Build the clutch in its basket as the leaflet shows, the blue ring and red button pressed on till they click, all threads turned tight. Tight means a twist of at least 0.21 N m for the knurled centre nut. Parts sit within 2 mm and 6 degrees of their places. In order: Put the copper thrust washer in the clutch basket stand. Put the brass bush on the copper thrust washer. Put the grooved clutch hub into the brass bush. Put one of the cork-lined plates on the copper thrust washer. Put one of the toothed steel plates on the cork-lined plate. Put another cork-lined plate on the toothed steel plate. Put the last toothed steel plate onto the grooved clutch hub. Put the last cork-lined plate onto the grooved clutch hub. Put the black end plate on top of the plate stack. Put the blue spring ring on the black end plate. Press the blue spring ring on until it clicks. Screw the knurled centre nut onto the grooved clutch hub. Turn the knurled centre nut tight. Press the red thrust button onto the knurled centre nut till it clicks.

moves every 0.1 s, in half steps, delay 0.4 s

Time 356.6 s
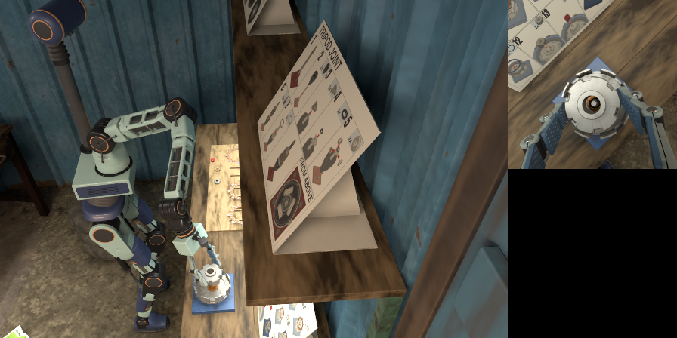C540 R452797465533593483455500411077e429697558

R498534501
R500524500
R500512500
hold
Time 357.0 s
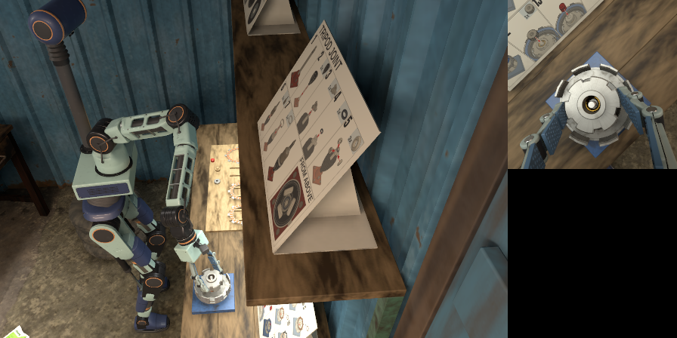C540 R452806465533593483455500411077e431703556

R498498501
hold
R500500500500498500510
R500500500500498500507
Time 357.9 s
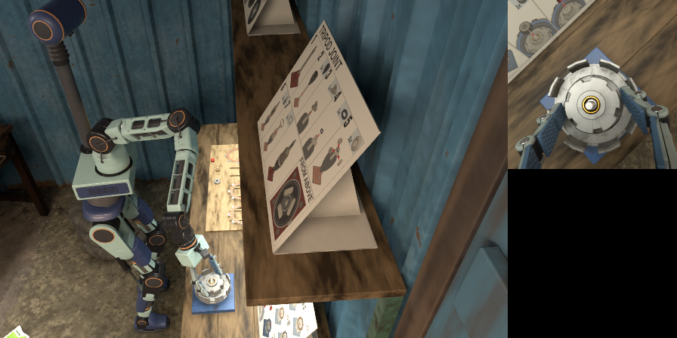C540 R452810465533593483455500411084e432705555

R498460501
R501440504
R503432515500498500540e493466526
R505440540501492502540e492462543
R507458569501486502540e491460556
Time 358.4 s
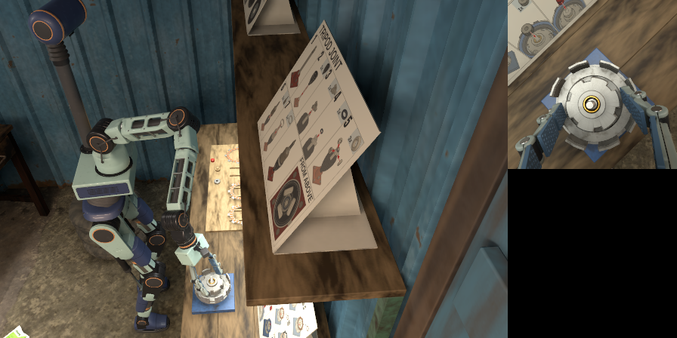C540 R452804465533593483455500411084e431702556

R509482590501484502540e493466567
R509502597502482503534
R509514604502480503500
R509514604502480503500
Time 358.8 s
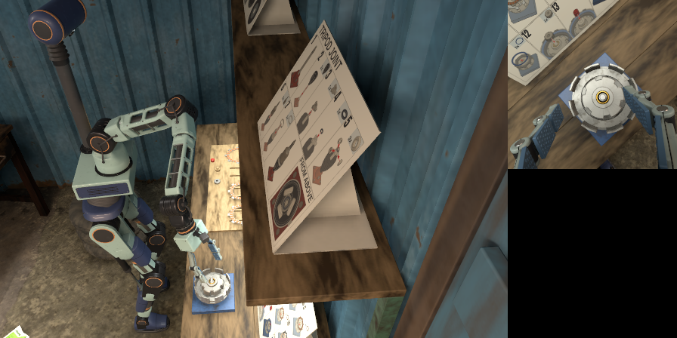C540 R453793474534593485460500408104e429693565

R510512606501482502500e487484571
R510512603501482502500e485488572
R509512604499480503500e480486568
R509512602502480503500e479484562
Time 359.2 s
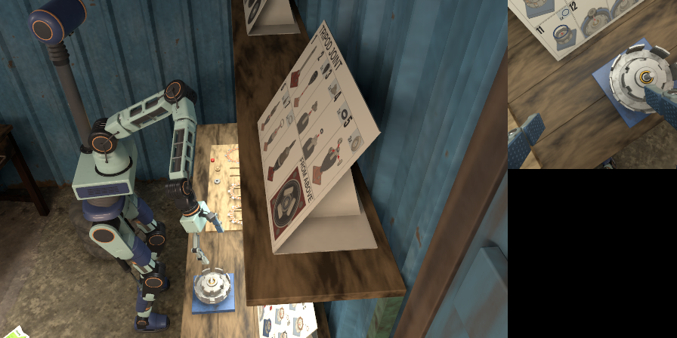C540 R455795496534594491474500404138e427687580

R509512604502480503500e476486561
R509512604501480502500e471486562
R509512604501482502500e469488561
R509512604501482502500e468490557
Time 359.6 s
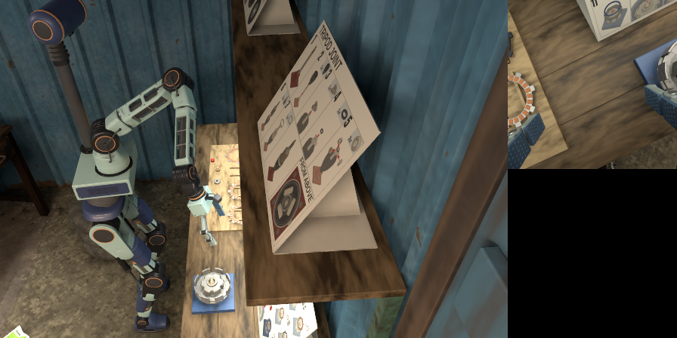C540 R457797519534594495488500401138e423684596

R510512606502480499500e465490556
R508512603502480499500e465492552
R510512603503480501500e465492552
R510512603500482500500e464494547
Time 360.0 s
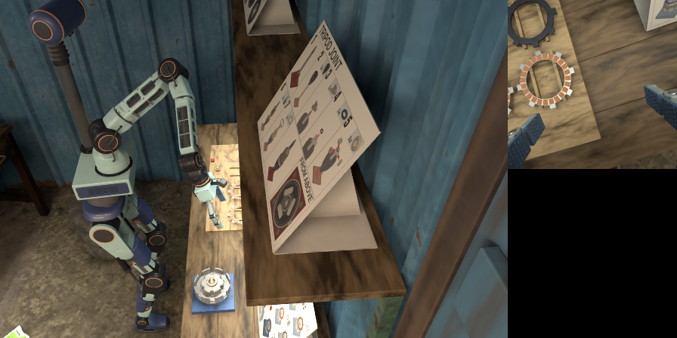C540 R460800545533594501504500400138e416682610

R509510604500482500500e461496547
R508510603502480499500e464498543
R509512604502480499500e463500539
R509512604502480499500e464502536
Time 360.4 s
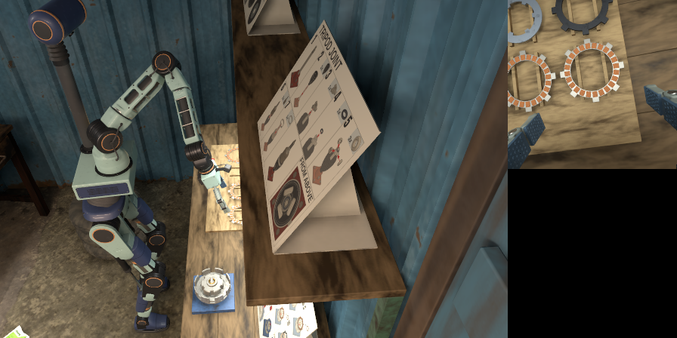C540 R462803567533594505518499402138e408680622

R510510606502480499500e465504535
R509510604502482496500e467504534
R510512606502482496500e470506531
R508512603502480499500e473508528
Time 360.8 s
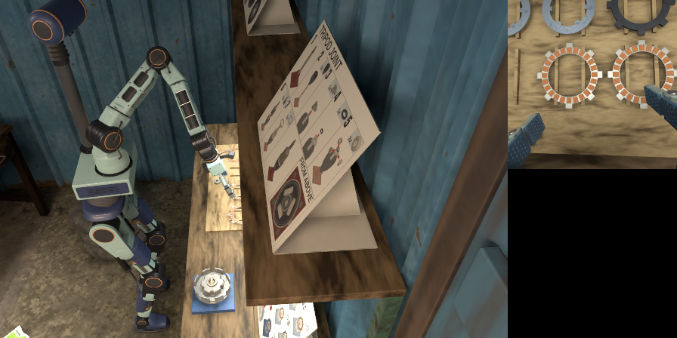C540 R464805590532594511533500406138e400680631

R509512604503480498500e474512526
R509512604502480496500e476512525
R508510603502482496500e479514526
R509510604502482496500e480516525
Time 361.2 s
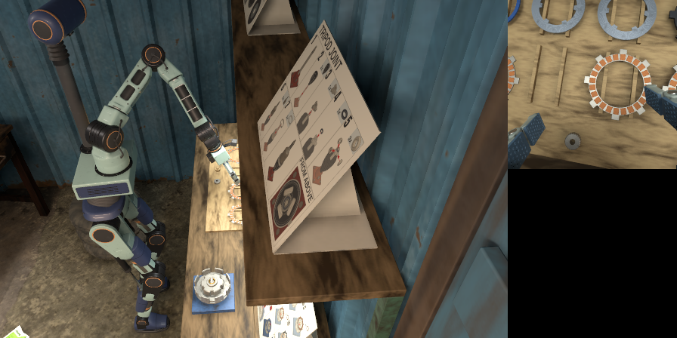C540 R466807610532593516544500410138e393682638

R510510606504480495500e484518523
R509512604505480497500e487522520
R509512602503482498500e489522519
R508514603502482496500e492526520
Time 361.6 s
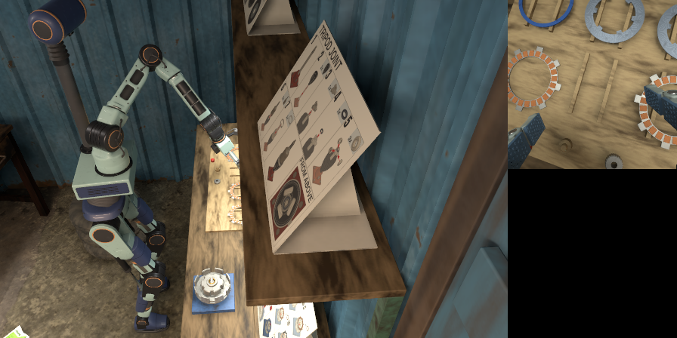C540 R469810636532592522558500419138e388685644

R507526584504484495500e500532519
R504542564503488498500e509540518
R504544536502494499500e512538514
R500534512502498499500
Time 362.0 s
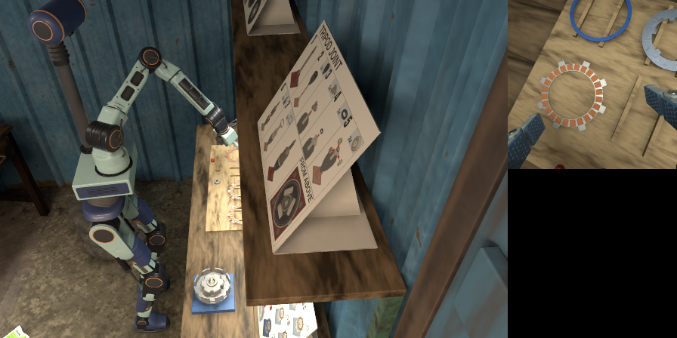C540 R471813658530591528569500428138e385690649

R500520500
hold
hold
hold
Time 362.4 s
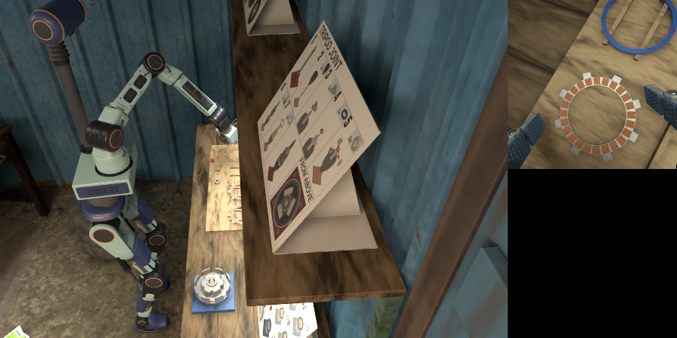C540 R471822665529591530572500431138e387698652

R501510497
R499518496
R499522496
R500518500
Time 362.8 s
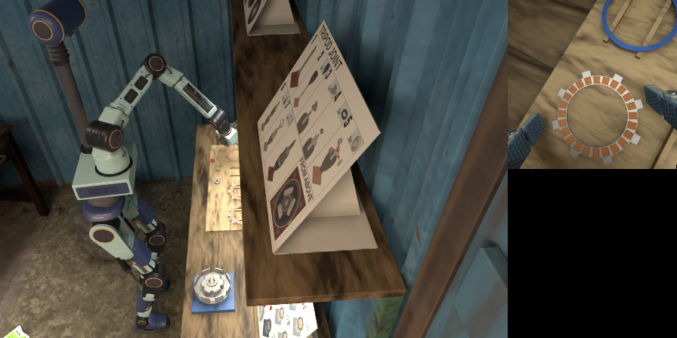C540 R472822665530591531572500431138e387698652

R500510500
R500504500
hold
R500502500500500500482
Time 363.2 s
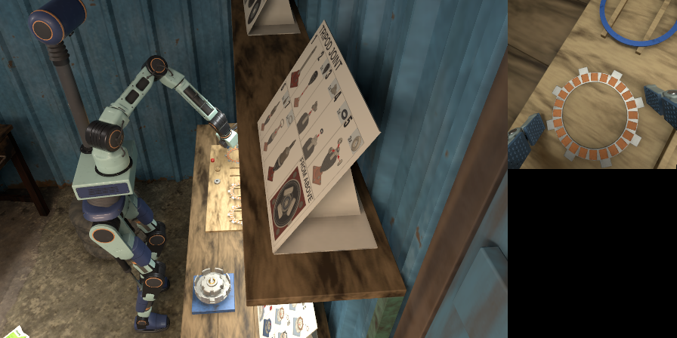C540 R472826664529590531572500431138e389701652

hold
hold
hold
hold
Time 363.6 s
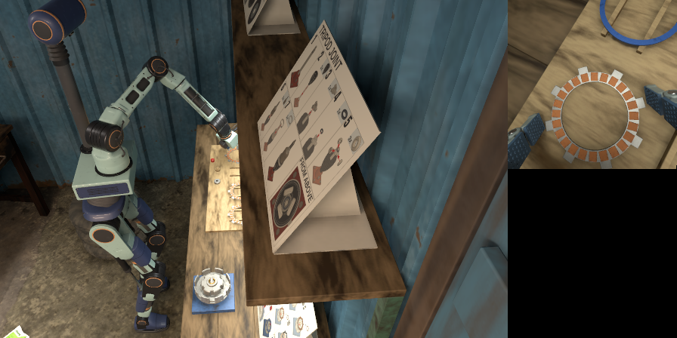C540 R472826664529590531572500431137e389701652

hold
R500488500
R499468498
R498446487500502500500
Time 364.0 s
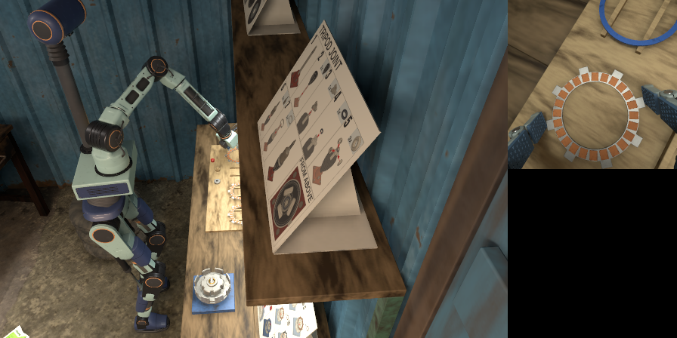C540 R472826664529590531572500431133e389701652

R498440468500506500500
R497456440499514503500e490462485
R495472412498520504500e497470485
R495484401498520504500e507474481
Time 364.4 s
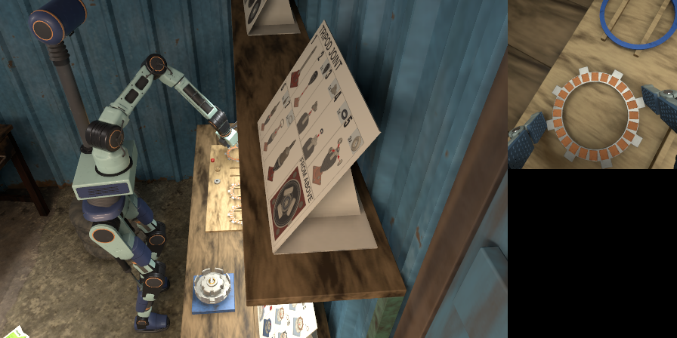C540 R471820663530590531572500430133e387695650

R494488396497522502500e510478479
R493490395497524502500e513480480
R494490392497524502500e517484479
R494490392498524504500e521486477
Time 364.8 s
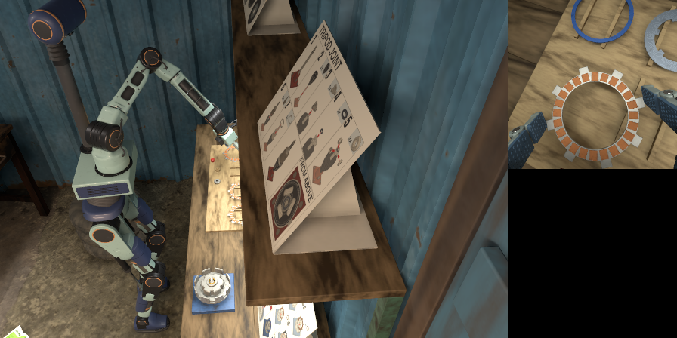C540 R470812643532591525560501420133e387688647

R492490393498524504500e522488476
R492490393498524504500e524488475
R493488395499522503500e526490474
R493490395498522501500
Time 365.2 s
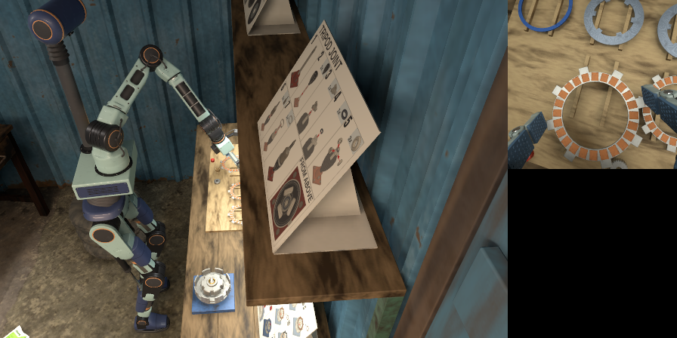C540 R468810622534592519547500412133e390684642

R492490393498524501500
R493490395499524503500
R491488396499522503500e534500468
R492488393498524501500
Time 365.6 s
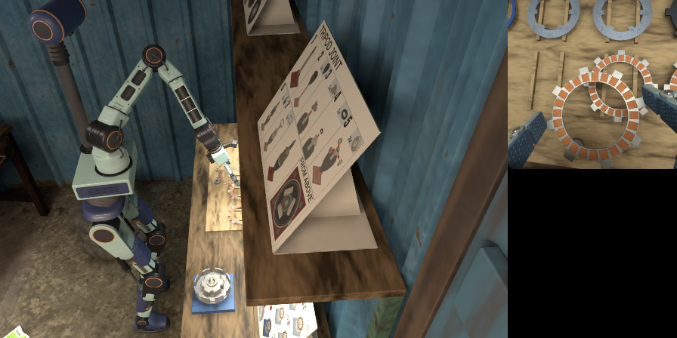C540 R466807596536593511529501404133e396682635

R492490393498524501500
R494490392498524501500
R493488395498524501500e537506459
R493488395497524499500e536510457
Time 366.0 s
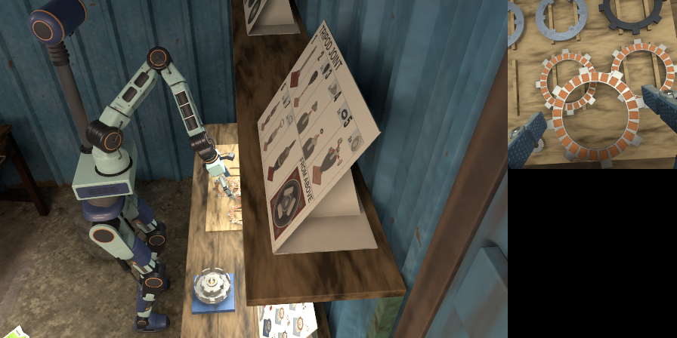C540 R464805573536593505511501401133e404681628

R492488393497524499500e536510453
R492490393499524498500e535510448
R492488393499524498500e534510446
R493488395499522498500e533512445
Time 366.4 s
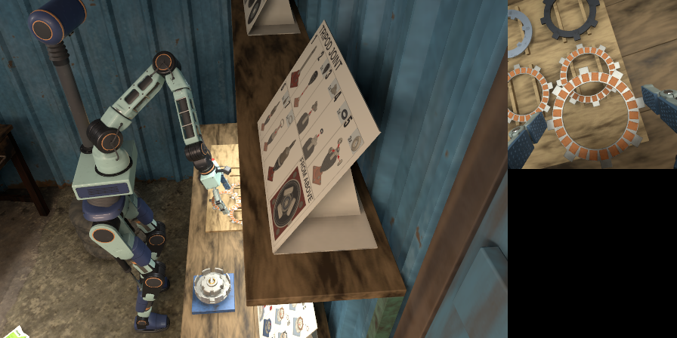C540 R462802550536593498493500400133e412682617

R493488395499522498500e532514443
R492488393499524498500e528514441
R491488391498524497500e526514437
R493488395498524497500e523516440
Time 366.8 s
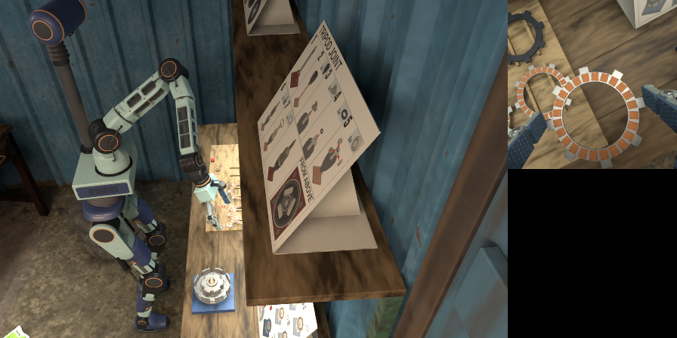C540 R460800529536593492478501402133e420684605

R492488393498524497500e523518440
R491488396496524498500e518520440
R492488393496524498500e516520437
R493488395498522497500e513522436
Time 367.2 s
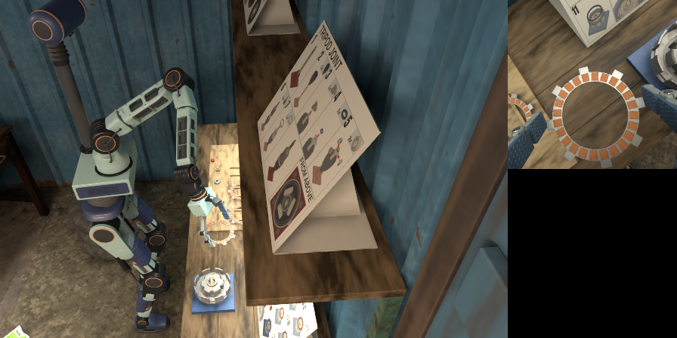C540 R458798506536592485461501408133e426687591

R493490395497522495500e512524437
R493500399497522495500e510528436
R493512413496520498500e510532443
R496532443496514498500e510534460
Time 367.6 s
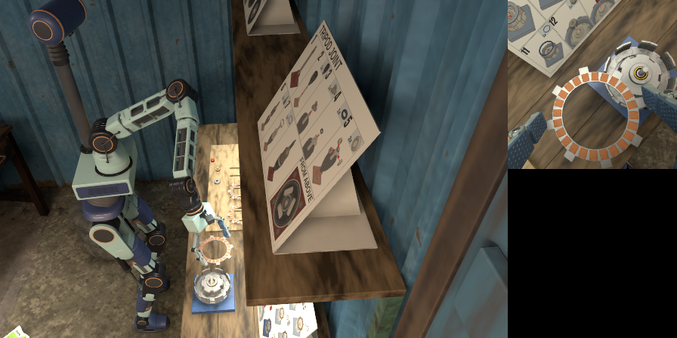C540 R456795479534591478444500417133e429692577

R497548471e510536475
R499550491497502499500
R502538499
R501520502
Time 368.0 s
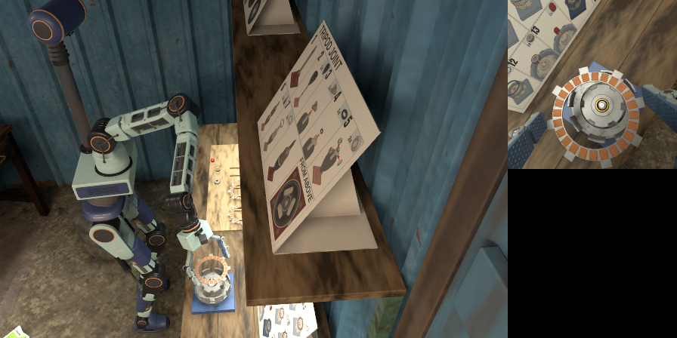C540 R454798464532591473434500425133e431699564

hold
R498500501
hold
R501500502
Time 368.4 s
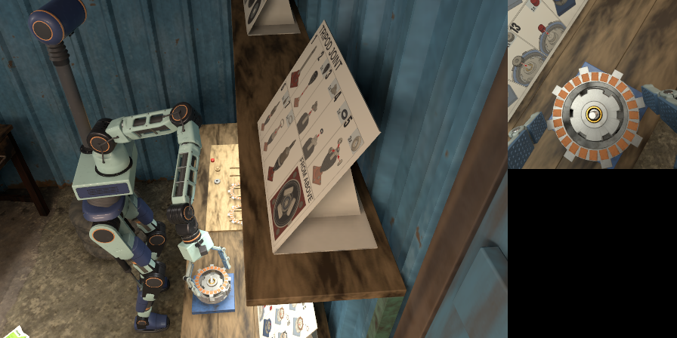C540 R454806463532590471433500425133e433704562

R501504502
R502510503502502499500
R501516502
R500520500500500500500
R500526500
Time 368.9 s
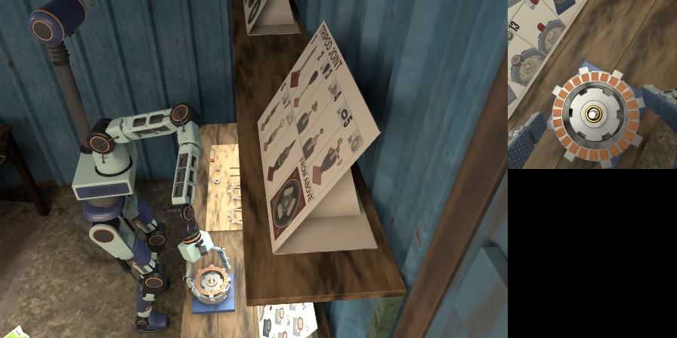C540 R454806463532590471433500425133e433704562

R500528500
R500524500
R498518501
R501510502
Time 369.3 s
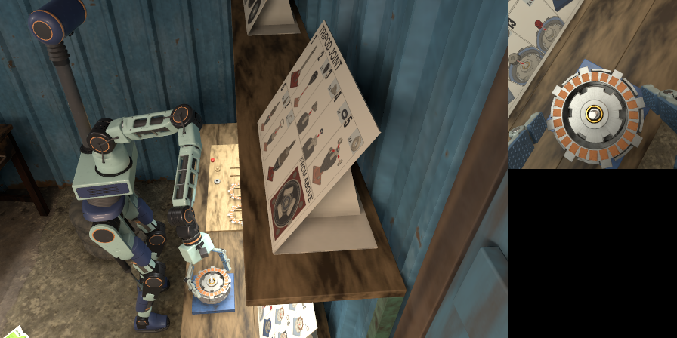C540 R454811463532590471433500426133e433706561

R500504500
hold
hold
R500502500500500500510
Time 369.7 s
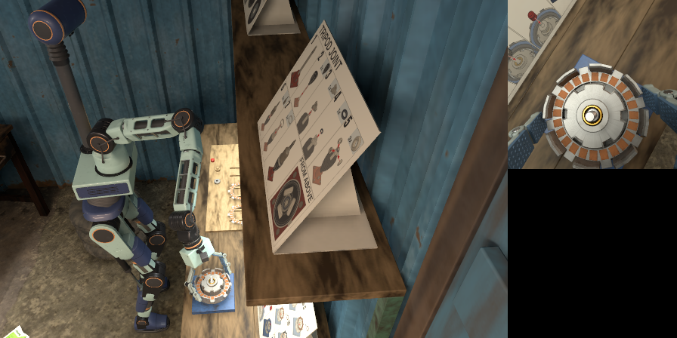C540 R454815463532590471433500426133e434708560

hold
hold
hold
hold
hold
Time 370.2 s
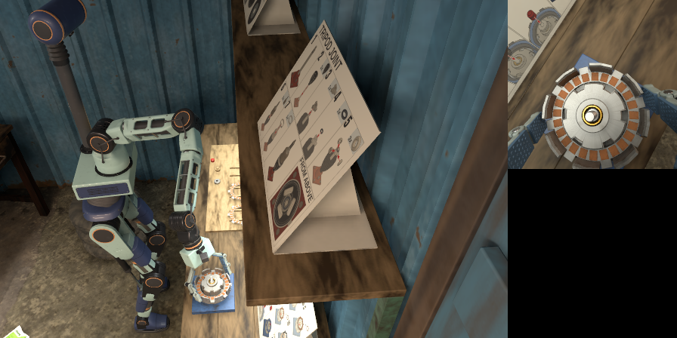C540 R454815463532590471433500426135e434709560

R500480500
R500458500
R501438504e493466519
R505428511501498502486e491462527
R515436533501492502500
